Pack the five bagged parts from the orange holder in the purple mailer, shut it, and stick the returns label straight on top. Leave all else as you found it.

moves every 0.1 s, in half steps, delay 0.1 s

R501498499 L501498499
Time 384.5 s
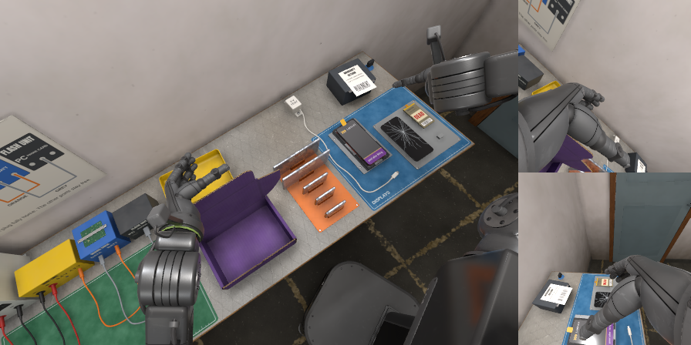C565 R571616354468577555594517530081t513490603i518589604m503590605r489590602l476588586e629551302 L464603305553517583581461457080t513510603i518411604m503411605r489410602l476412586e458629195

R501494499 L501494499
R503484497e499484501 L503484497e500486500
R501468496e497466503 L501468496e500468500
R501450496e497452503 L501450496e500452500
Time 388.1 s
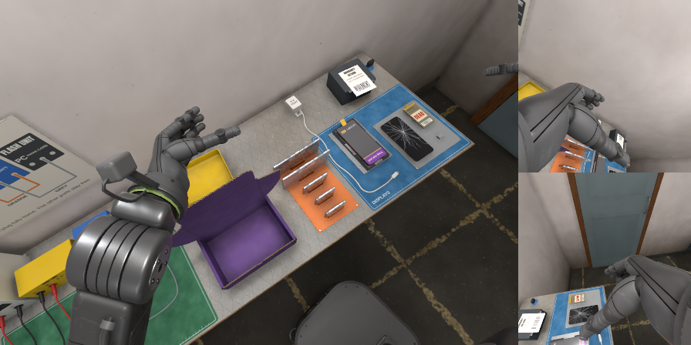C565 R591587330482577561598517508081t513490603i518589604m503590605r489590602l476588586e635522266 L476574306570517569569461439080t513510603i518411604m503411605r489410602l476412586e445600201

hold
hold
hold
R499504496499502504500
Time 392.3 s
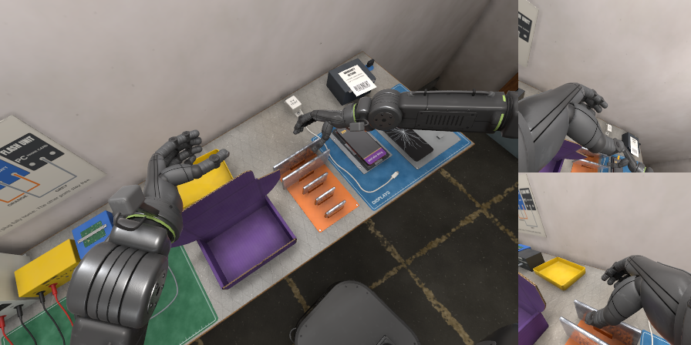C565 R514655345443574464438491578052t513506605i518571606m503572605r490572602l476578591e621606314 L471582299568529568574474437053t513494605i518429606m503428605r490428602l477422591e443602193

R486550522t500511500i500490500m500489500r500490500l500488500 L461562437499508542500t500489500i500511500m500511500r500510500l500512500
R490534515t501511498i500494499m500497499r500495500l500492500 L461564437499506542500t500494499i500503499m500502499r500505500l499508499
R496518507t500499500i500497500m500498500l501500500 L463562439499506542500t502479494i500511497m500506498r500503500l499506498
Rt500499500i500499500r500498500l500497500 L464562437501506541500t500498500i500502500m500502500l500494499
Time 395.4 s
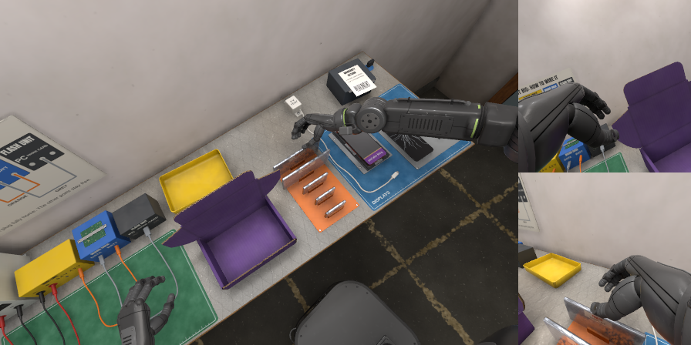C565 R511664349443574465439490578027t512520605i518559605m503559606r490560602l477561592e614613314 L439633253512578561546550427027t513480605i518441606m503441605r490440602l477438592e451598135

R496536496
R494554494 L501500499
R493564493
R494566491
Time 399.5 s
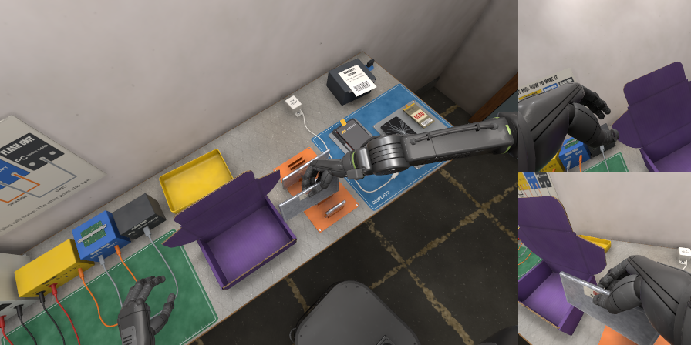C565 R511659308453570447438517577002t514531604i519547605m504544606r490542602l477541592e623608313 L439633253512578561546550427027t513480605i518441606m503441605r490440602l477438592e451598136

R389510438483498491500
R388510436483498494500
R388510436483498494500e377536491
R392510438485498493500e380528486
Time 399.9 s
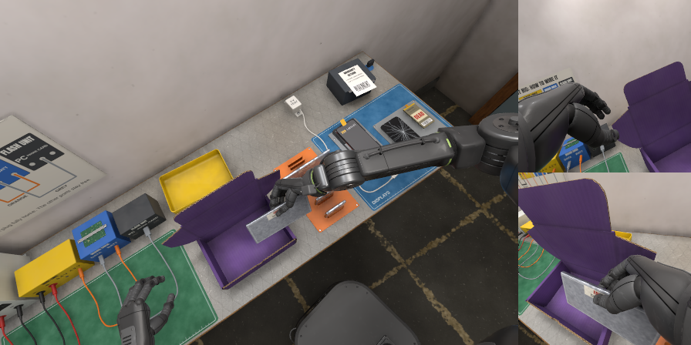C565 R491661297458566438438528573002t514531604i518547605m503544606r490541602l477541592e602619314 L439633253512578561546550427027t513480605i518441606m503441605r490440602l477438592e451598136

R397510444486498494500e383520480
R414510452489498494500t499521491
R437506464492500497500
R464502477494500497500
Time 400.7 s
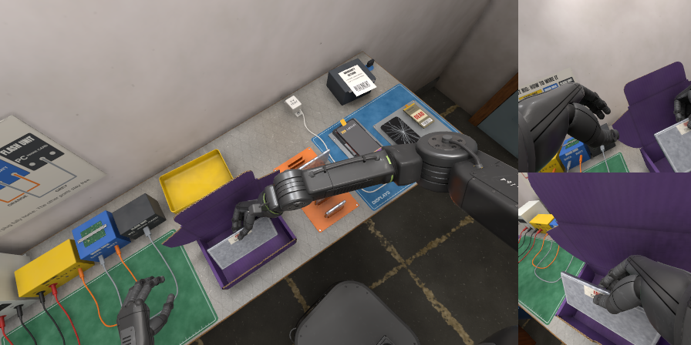C565 R470663285463561431438539568002t514531604i518547605m503544606r490541602l477541592e576624309 L439633253512578561546550427027t513480605i518441606m503441605r490440602l477438592e451598135

hold
R503508500
R503524500t498521491r500496498
R503546500
R503568500
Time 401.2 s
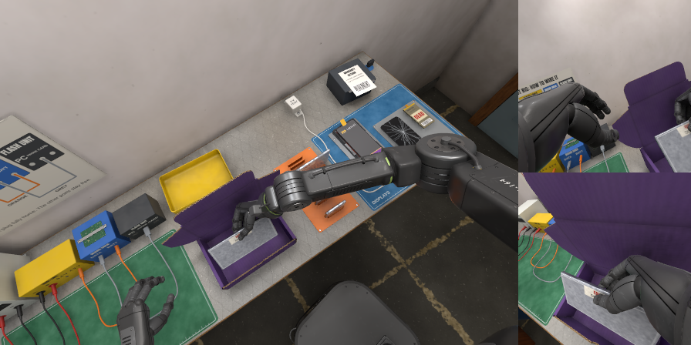C565 R469666285462561431438539568002t514531604i518547605m503544606r489541602l477541592e576624309 L439633253512578561546550427027t513480605i518441606m503441605r490440602l477438592e451598135

R504578499
R504574499
R504558499
R503542500
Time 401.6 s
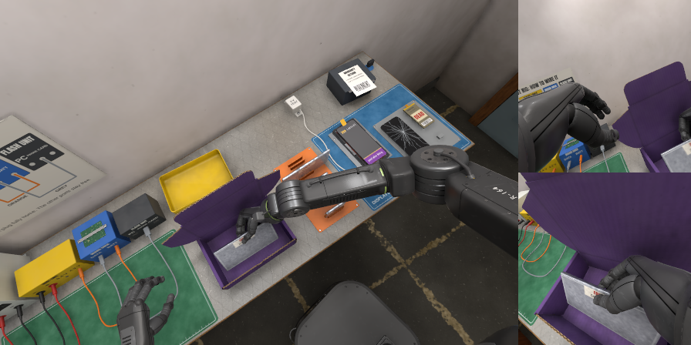C565 R469679285463561430438539568002t513531604i518547605m503544606r489541602l477541592e575629305 L439633253512578561546550427027t513480605i518441606m503441605r490440602l477438592e451598136

R503526500
Re494500500
hold
hold
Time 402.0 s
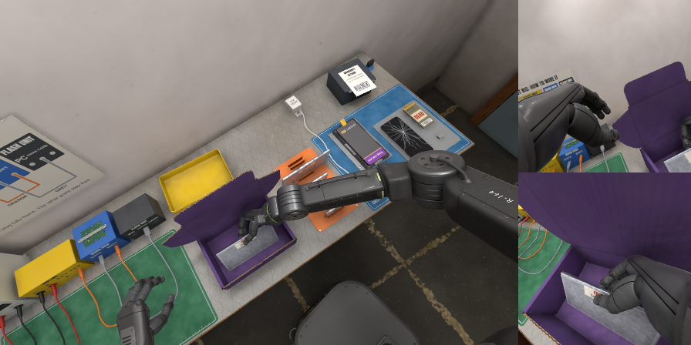C565 R469684285462561431438539568002t513531604i518547605m503544606r489541602l477541592e575631303 L439633253512578561546550427027t513480605i518441606m503441605r490440602l477438592e451598136

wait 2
Rt497521491i499487494r501495498
hold
R504498501
hold
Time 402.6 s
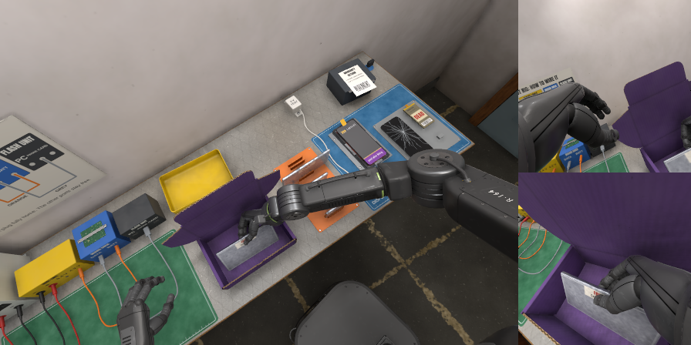C565 R470684285462561431438539568002t513531604i517547605m503544606r489541602l477541592e574631304 L439633253512578561546550427027t513480605i518441606m503441605r490440602l477438592e451598135

hold
hold
Rt498516494i500491497m500496498r501496498
Rt499505498i500497499m500499499r500499500
R501498499t500499500i500501500m500501500r500501500l500501500
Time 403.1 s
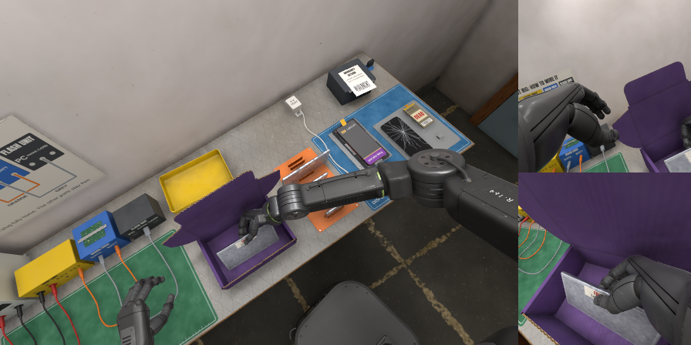C565 R470684285462561431438539568003t513530604i517547605m503544606r489541602l477541592e575631304 L439633253512578561546550427027t513480605i518441606m503441605r490440602l477438592e451598135

Rt500499500i500501500m500501500r500502500l500502500
Rt500499500i500502500m500502500r500502500l500503500
Rt500498500i500502500m500503500r500503500l500503500
Rt500494500i500506500m500508500r500508500l500506500
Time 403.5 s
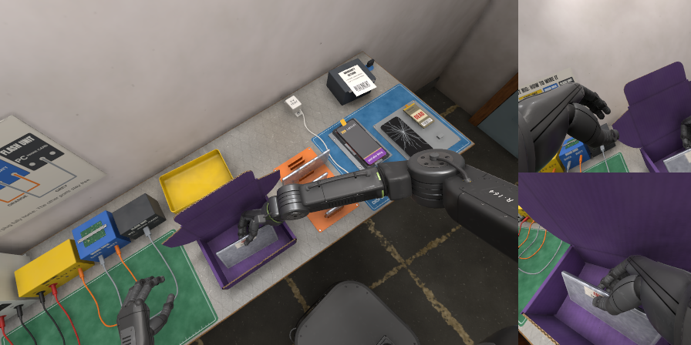C565 R470684285462561431438539568007t513528605i517549605m503546606r489543603l477543592e575631304 L439633253512578561546550427027t513480605i518441606m503441605r490440602l477438592e451598135

Rt500491500i500510500m500512500r500514500l500514500
Rt500493500i500509500
Rr501509499l500508500
Rl500506500
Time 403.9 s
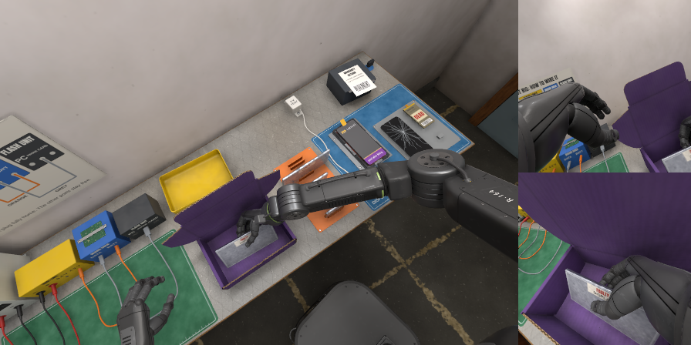C565 R470684285462561431438539568025t513520605i517558605m503557606r489555603l477555592e575631304 L439633253512578561546550427027t513480605i518441606m503441605r490440602l477438592e451598135

hold
R503496500501500501500r500501500
R501490504510502504500
R499480507518504507500
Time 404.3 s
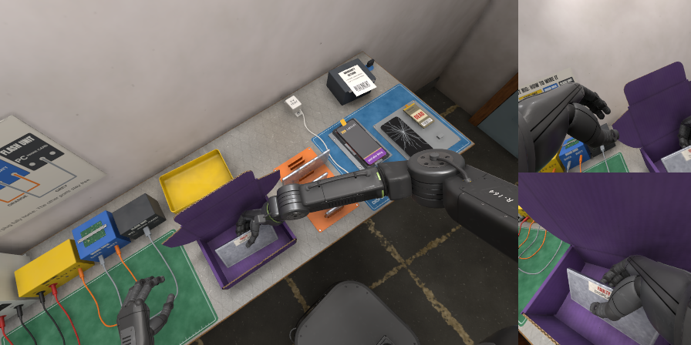C565 R470683285462562431438539568028t513519605i517560605m503559606r489560602l477561592e575631304 L439633253512578561546550427027t513480605i518441606m503441605r490440602l477438592e451598135

R498466510528506509500
R504452510534508515500
R525432506537506517500
R552424505537504520500i500499500
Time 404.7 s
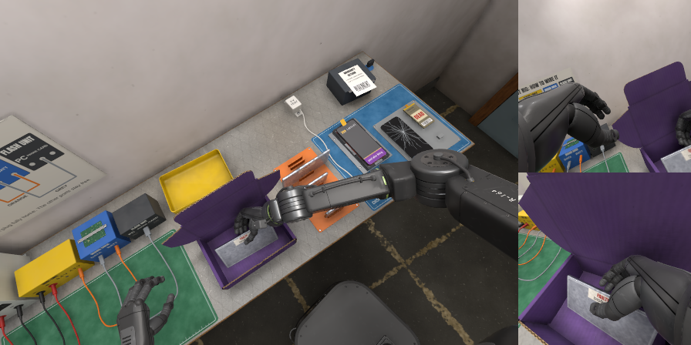C565 R469679287457569442439525575028t513519605i517560605m503559606r489560602l477561592e577631304 L439633253512578561546550427027t513480605i518441606m503441605r490440602l477438592e451598135

R583436517528502517500e593490521
R606460534520500514500
R618482547511498509500
R622494554508498506500
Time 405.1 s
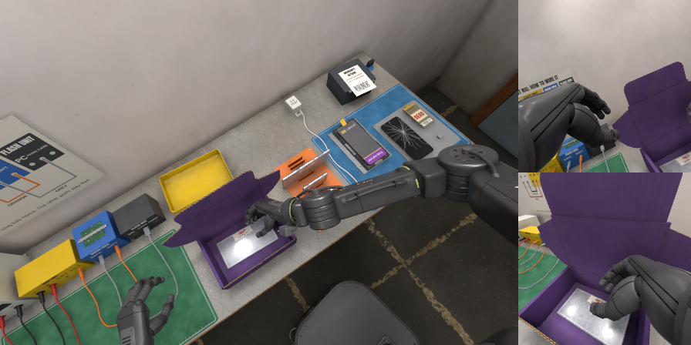C565 R481668291448574457439504579028t513519605i517559605m503559606r489560602l477561592e592631307 L439633253512578561546550427027t513480605i518441606m503441605r490440602l477438592e451598136

R619500559507498504500
R615504566506500503500e610440510
R602506582504500504500
R585506596504500504500
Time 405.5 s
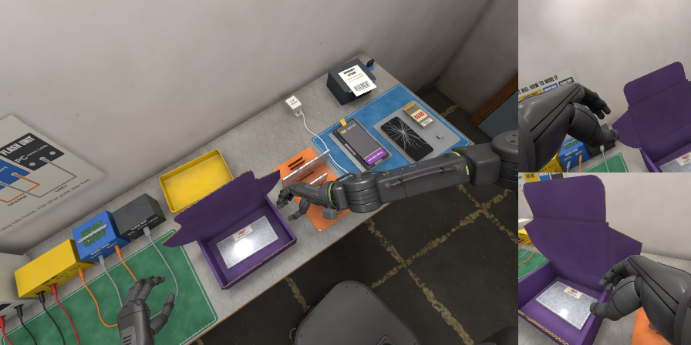C565 R502667301446574460439498579028t513519605i517559605m503559606r489560602l477561592e614623309 L439633253512578561546550427027t513480605i518441606m503441605r490440602l477438592e451598136

R561508611506498503500
R542510621506498503500
R527512625506500503500
R520518618507502504500
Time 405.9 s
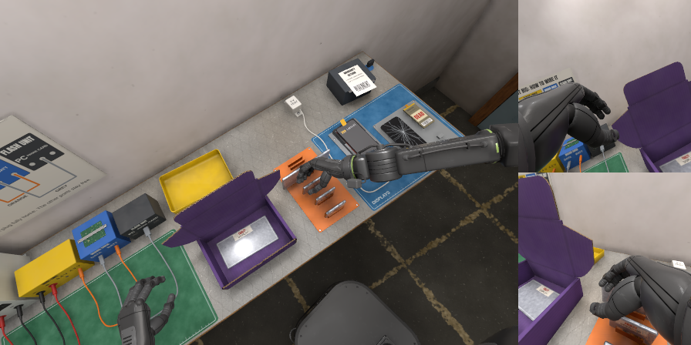C565 R514669320445574462438494578028t513519605i517559605m503559606r489560602l477561592e622612311 L439633253512578561546550427027t513480605i518441606m503441605r490440602l477438592e451598136

R512538586
R504556550
R498560518
R499550504
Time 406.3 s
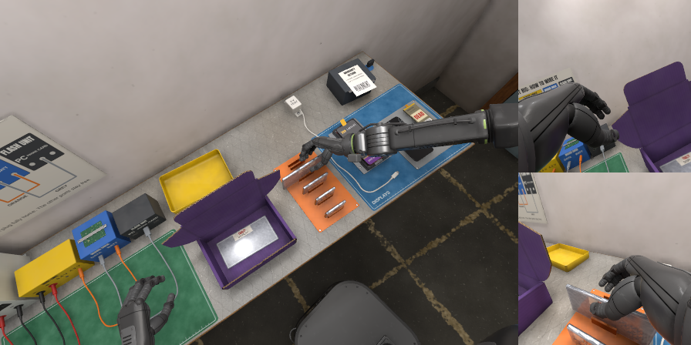C565 R516675337443574464438491578028t513519605i517559605m503559606r489560602l477561592e616607315 L439633253512578561546550427027t513480605i518441606m503441605r490440602l477438592e451598136

R500530500
hold
hold
hold
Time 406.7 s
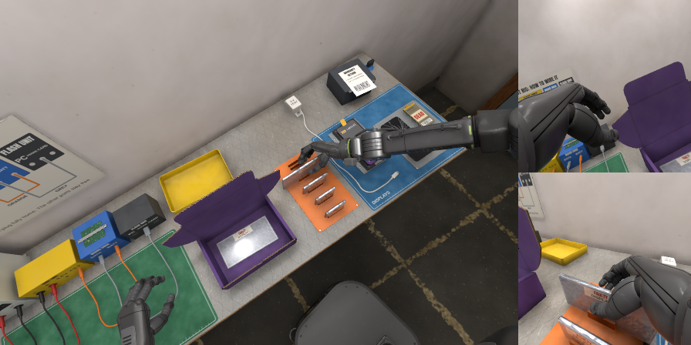C565 R515682338443574464439491578028t513519605i517559605m503559606r489560602l477561592e613611315 L439633253512578561546550427027t513480605i518441606m503441605r490440602l477438592e451598136

hold
hold
hold
R500498497
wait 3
Rt500504500i500496500m500496500r500497500l500498500
Rt500506500i500494500m500494500r500495500l500496500
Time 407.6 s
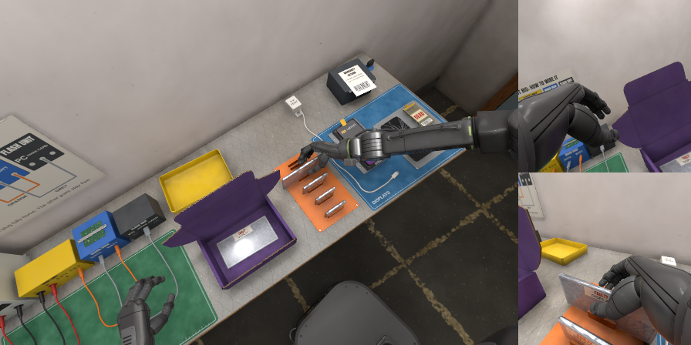C565 R515682338443574464439491578027t513519605i517559605m503559606r489560602l477561592e614611315 L439633253512578561546550427027t513480605i518441606m503441605r490440602l477438592e451598136

Ri500494500m500494500
Rt500505500i500494500m500494500r500495500l500495500
Rt500505500i500494500m500494500r500495500l500494500
Rt499505500i500494500m500494500r500495500l500494500
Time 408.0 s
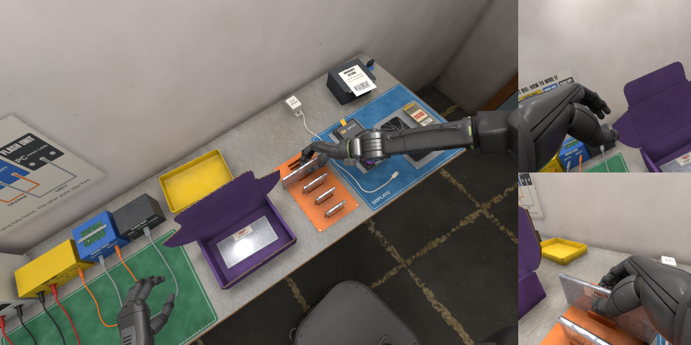C565 R515682338443574464439491578013t513526605i517552606m503551606r489554602l477556592e613611315 L439633253512578561546550427027t513480605i518441606m503441605r490440602l477438592e451598136

Rt499505500i500494500m500493500r500495500l500494500
Rt500505500i500494500m500493500r500495500l500494500
Rt501506498i500496498m501498498r500492500l500492500
Rt502515494i500493496m501498497r500493500
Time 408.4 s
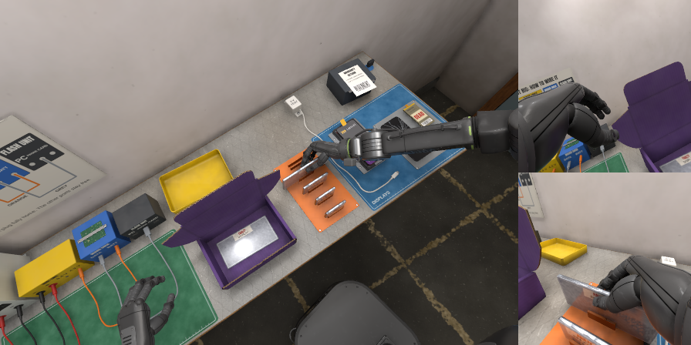C565 R515682338443574465439491578005t513528606i518547607m503545607r489547602l477548592e614611315 L439633253512578561546550427027t513480605i518441606m503441605r490440602l477438592e451598136

Rt502523490i499490494m501496496
Rt502522490i499488495m500495497r501496498
R501494496i499487495m500493497r501495498l500499499
R501482496
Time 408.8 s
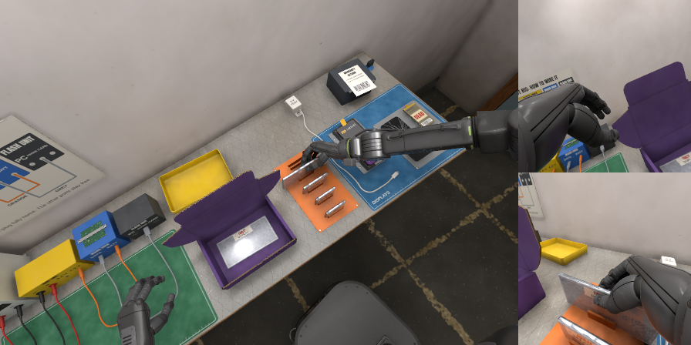C565 R515682338443574465439491578003t513531604i517547605m503546605r489544603l477543592e613611315 L439633253512578561546550427027t513480605i518441606m503441605r490440602l477438592e451598136

R503462497
R506438497m501494497
R510418493
R517404483499500499500
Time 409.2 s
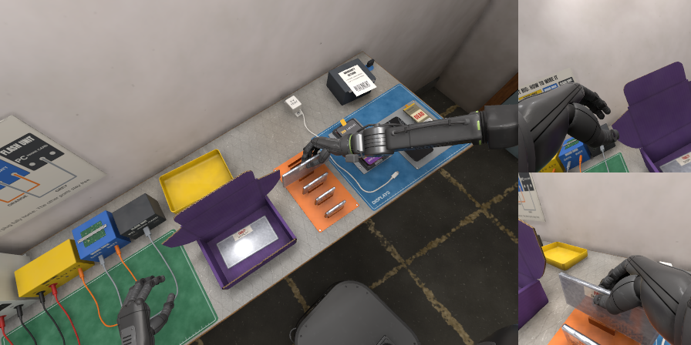C565 R516674338443574465439490579002t514531604i517547606m504545605r489542602l477542591e616608315 L439633253512578561546550427027t513480605i518441606m503441605r490440602l477438592e451598136

R527404465493500496500
R542432437486500491500e551442492
R545468409480498488500e547458488
R521492393476498487500e523488492
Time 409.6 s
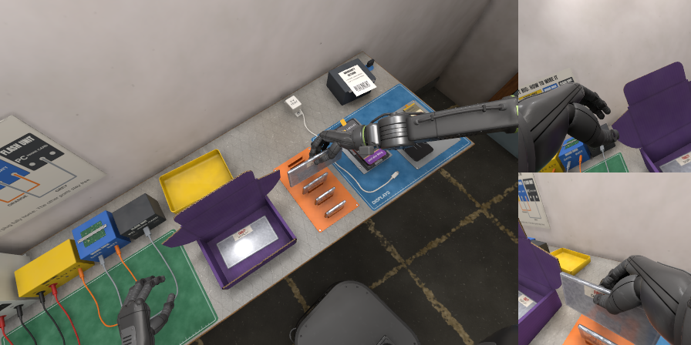C565 R521660331446575462439496579002t514531604i517547606m504545605r489542602l477542591e624598315 L439633253512578561546550427027t513480605i518441606m503441605r490440602l477438592e451598136

R484502389475496488500
R442506403479496490500t500520492i500486494m500495498r501496498
R412506421482496493500
R395506432486496494500
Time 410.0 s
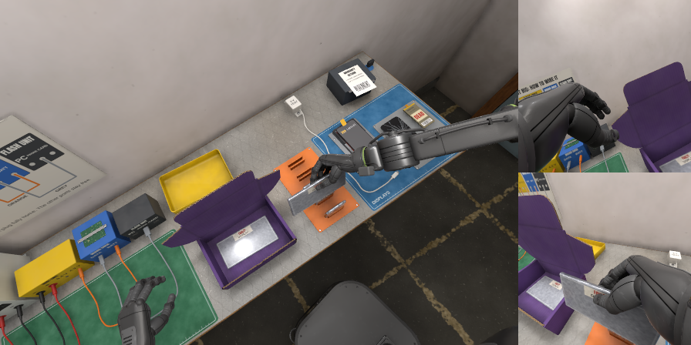C565 R517660312451572451438511578002t514531604i518547606m504545605r489542602l477542591e625598315 L440633253512578561546550427027t513480605i518441606m503441605r490440602l477438592e451598136

R389504438486498494500
R389504438487498496500e387532516
R390504439487498496500
R392504441489498497500
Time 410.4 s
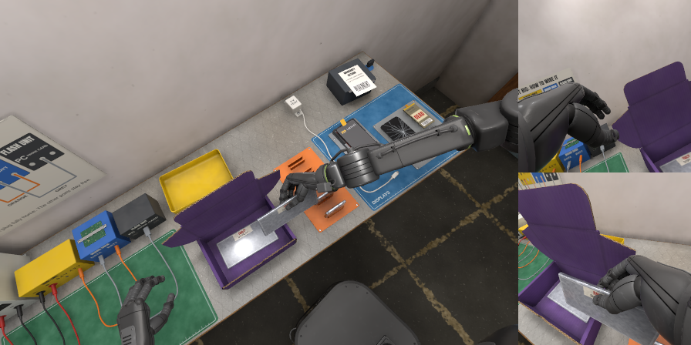C565 R497661301455569443437520575003t514530604i519546605m504545605r489542602l477542591e606605319 L439633253512578561546550427027t513480605i518441606m503441605r490440602l477438592e451598136

R392504441487498496500
R396502445489498497500
R406502449490498496500e396512482
R427502460493498499500e418508482
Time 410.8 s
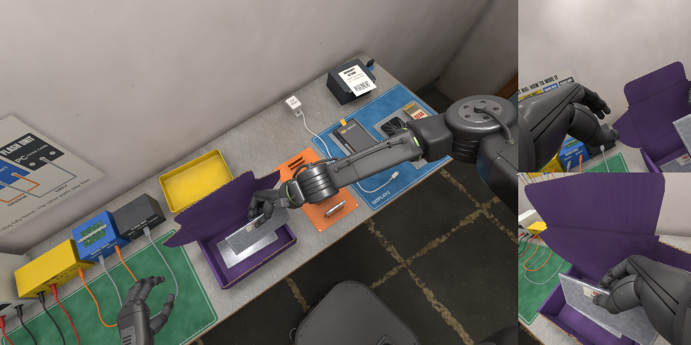C565 R478662291458566437436528572003t514530604i519546605m504545605r489542602l477542591e586610318 L439633253512578561546550427027t513480605i518441606m503441605r490440602l477438592e451598136

R451500473496500499500e442502487
R475500486
Rt499522490m500497498
hold
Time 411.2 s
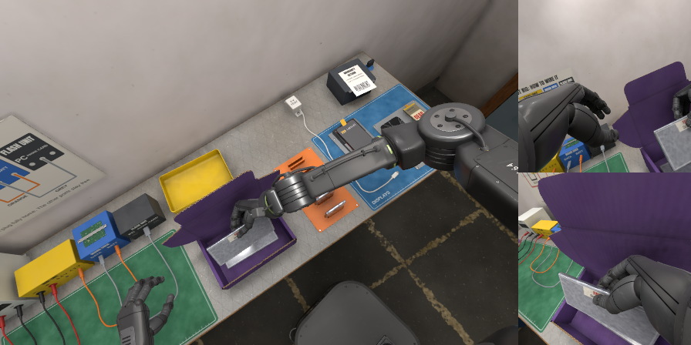C565 R469662286459564435437531571003t514530604i519546605m504545605r489542602l477542591e574611315 L439633253512578561546550427027t513480605i518441606m503441605r490440602l477438592e451598135

hold
hold
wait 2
R506498500
hold
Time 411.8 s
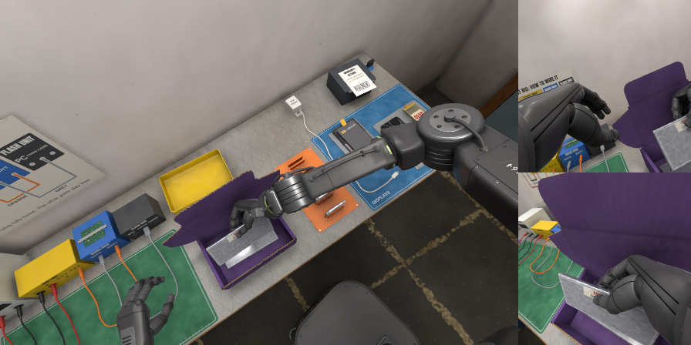C565 R469662286459564435437531571003t514531604i519546606m504545605r489542602l477542591e574611315 L439633253512578561546550427027t513480605i518441606m503441605r490440602l477438592e451598135

hold
R503500500t499521491r501495497
hold
hold
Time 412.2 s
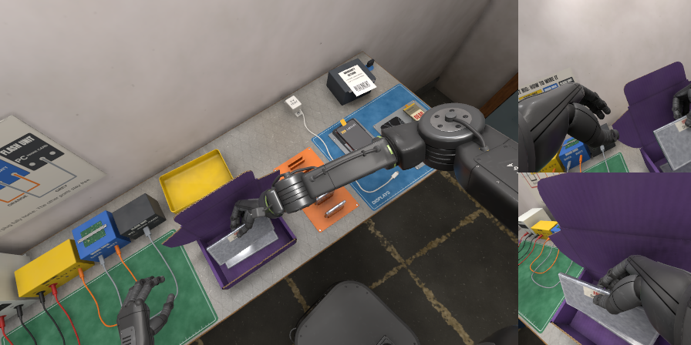C565 R469662286459564435437531571003t514530604i519546606m504545605r489542602l477542591e574611315 L439633253512578561546550427027t513480605i518441606m503441605r490440602l477438592e451598135

R503500500
R503512500
R503528500
R504550499
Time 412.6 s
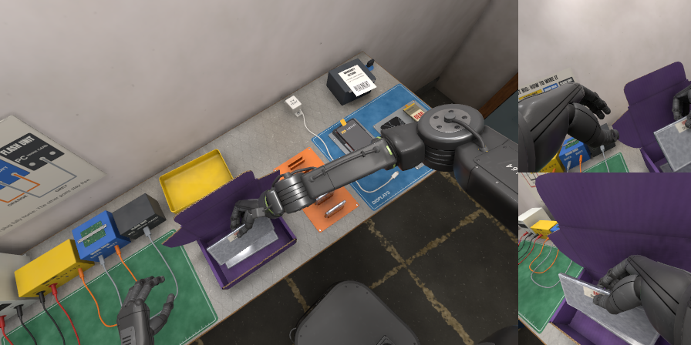C565 R469664286459564435437531571003t514530604i519546606m504545605r489542602l477542591e574611315 L439633253512578561546550427027t513480605i518441606m503441605r490440602l477438592e451598135

R503566500
R503568500
R503560500
R504546499
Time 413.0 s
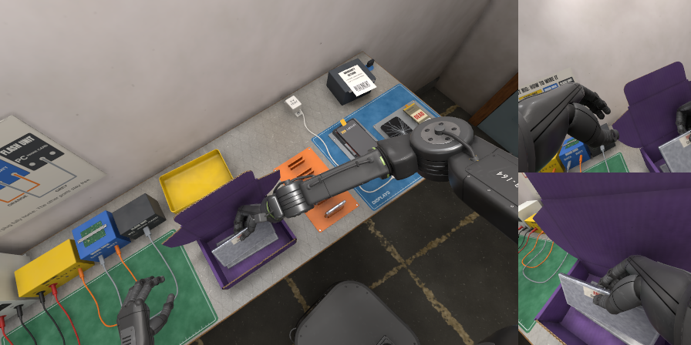C565 R469675286459564435436531571003t514530604i519546606m504545605r489542602l477542591e573617312 L439633253512578561546550427027t513480605i518441606m503441605r490440602l477438592e451598135

R504534501500500500500
R503518500
Ri497486493m500497499
hold
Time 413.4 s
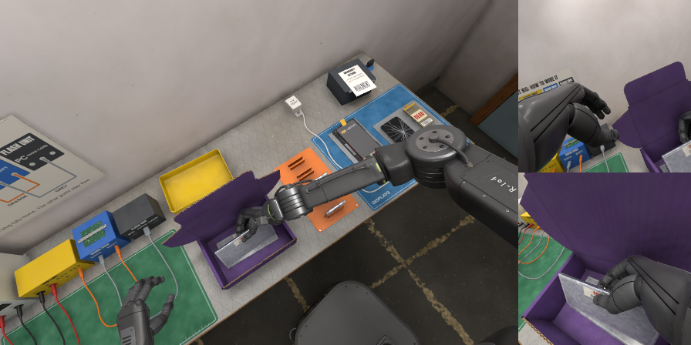C565 R469681286459564435436531571003t514530604i519546605m504545605r489542602l477542591e572620310 L439633253512578561546550427027t513480605i518441606m503441605r490440602l477438592e451598135

hold
Rt500516494i500489496m500498499r501497498
Rt500505498i501496499m500499500r500499500
Rt500499500i501500500m500501500r500501501
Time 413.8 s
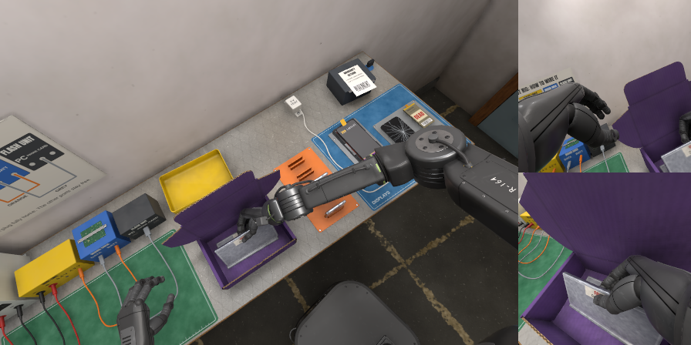C565 R469681286459564435436531571003t513531604i515547605m504545605r490541601l477542591e572620310 L439633253512578561546550427027t513480605i518441606m503441605r490440602l477438592e451598135

Rt500499500i501501500m500502500r500502500l500502500
Rt500499500i501502500m500502500r500503500l500503500
Rt500498500i500502500m500503500r500503500l500504500
Rt500495500i500505500m500507500r500508500l499507500
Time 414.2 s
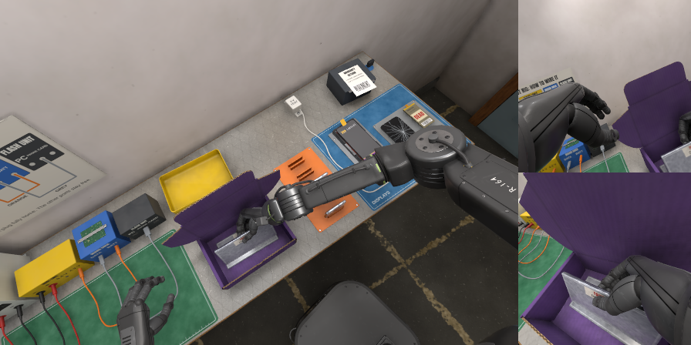C565 R469681286459564435436531571007t514528604i517549606m504547605r490544602l477545591e572620310 L439633253512578561546550427027t513480605i518441606m503441605r490440602l477438592e451598135

Rt500491500i500509500m500511500r500512500l499512501
Rt499493500i501508500l499512501
Rm500506500r500509500l501509500
Rl501506500
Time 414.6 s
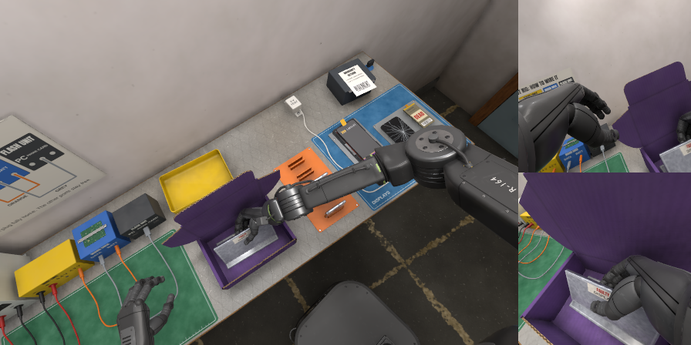C565 R469681286459564435436531571025t513520604i517558606m504558605r490555602l476557592e572620310 L439633253512578561546550427027t513480605i518441606m503441605r490440602l477438592e451598135

hold
R503496500501500501500
R501490501508502503500
R501480504517504506500
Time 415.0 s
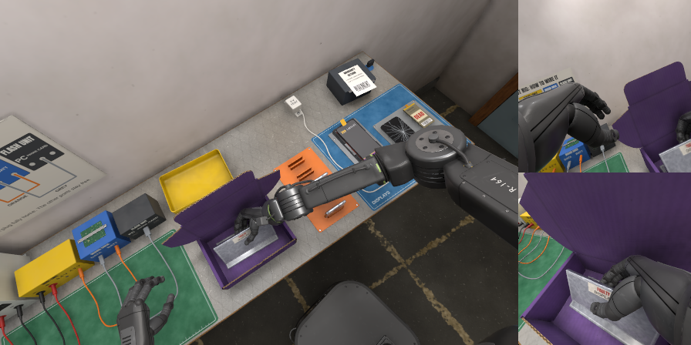C565 R469681287459564436436530571027t513520604i517559606m504559605r490559602l477562592e572620310 L439633253512578561546550427027t513480605i518441606m503441605r490440602l477438592e451598135

R503464506528506509500e518510499
R510450507534508512500e528512500
R541438508534508515500e554506509
R575436511528504514500
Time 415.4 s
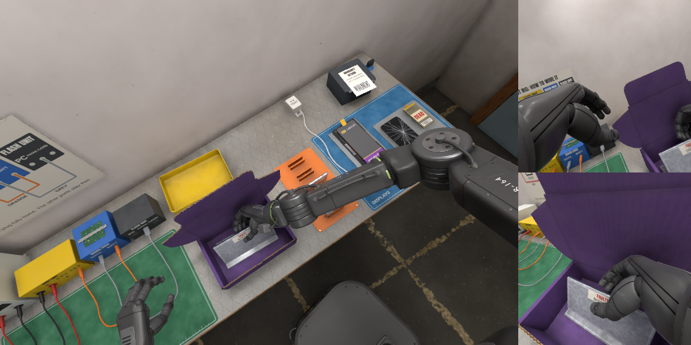C565 R469674288453572449438514577027t512519604i518559606m504559605r490560602l477562592e575622310 L439633253512578561546550427027t513480605i518441606m503441605r490440602l477438592e451598135

R604456524518502510500
R618480538511500506500
R624500550508498503500e620470514
R625508557510498502500e620462509
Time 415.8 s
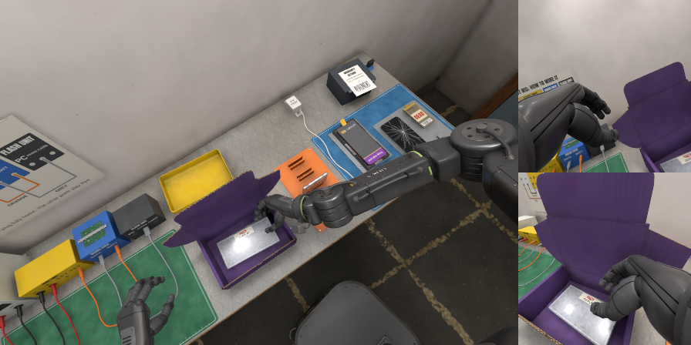C565 R487668293448575459439501579027t512519604i518559606m504559605r490560602l477562592e593621313 L439633253512578561546550427027t513480605i518441606m503441605r490440602l477438592e451598136

R621512564508498500500e616456501
R617516571508498500500e606456494
R604520583508500500500e588456493
R592524594508500500500
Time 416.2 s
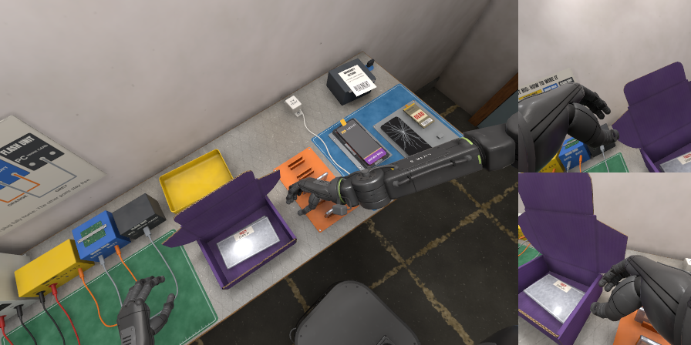C565 R508670305448577463438496579027t512519604i518559606m504559605r490560602l477562592e614614313 L439633253512578561546550427027t513480605i518441606m503441605r490440602l477438592e451598136

R577530604508500500500
R562540604507500501500
R540556578507500501500
R521570547
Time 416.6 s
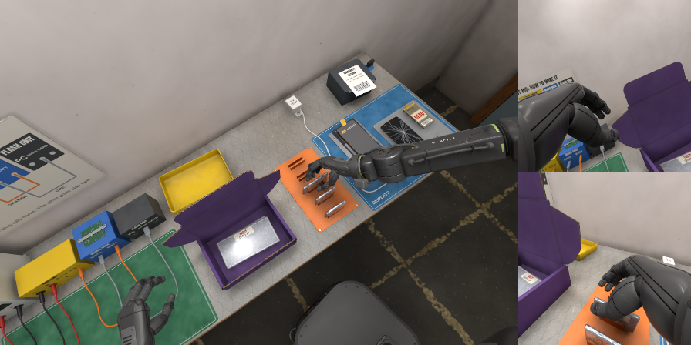C565 R521676323447578466438492578027t512519604i518559606m504559605r490560602l477562592e623609312 L439633253512578561546550427027t513480605i518441606m503441605r490440602l477438592e451598136

R507568518
R500556503
R500532497
R500514497
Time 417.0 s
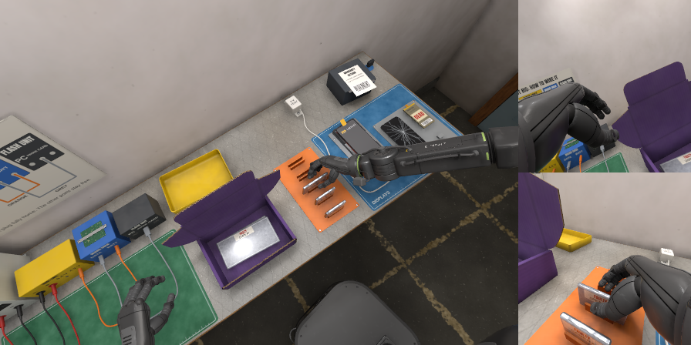C565 R522687327447578467438491578027t512519604i518559606m504559605r490560602l477562592e622615310 L439633253512578561546550427027t513480605i518441606m503441605r490440602l477438592e451598136

hold
R501500499
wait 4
R500498497
hold
hold
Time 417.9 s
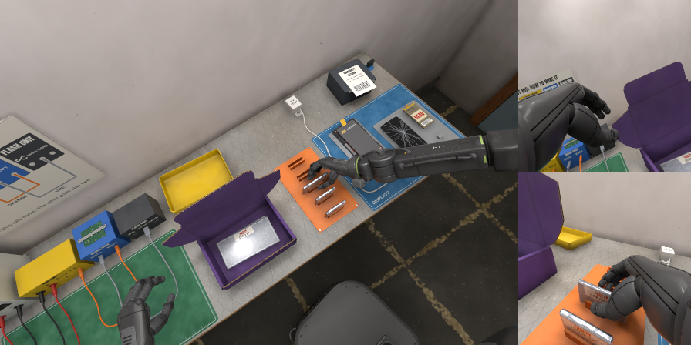C565 R522688327447579468438491578027t512519604i518559606m504559605r490560602l477562592e621617309 L439633253512578561546550427027t513480605i518441606m503441605r490440602l477438592e451598136

hold
Rt500504500i500496500m500497500r500498500l500498500
Rt500506500i500494500m500495500r500496500l500496500
Ri500494500m500495500r500496500
Rt500505500i500494500m500495500r500496500l500495500
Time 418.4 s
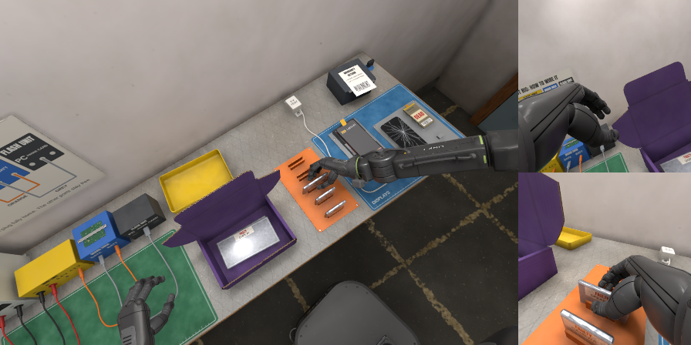C565 R522688327447579468438491578021t513522605i518556606m504557605r490558602l477560592e621617309 L439633253512578561546550427027t513480605i518441606m503441605r490440602l477438592e451598136

Rt500504500i500494500m500495500r500496500l500495500
Rt500504500i500493500m500495500r500496500l500494500
Rt500504500i500493500m500495500r500496500l500494500
Rt500504500i500498499m500495500r500496500l500494500
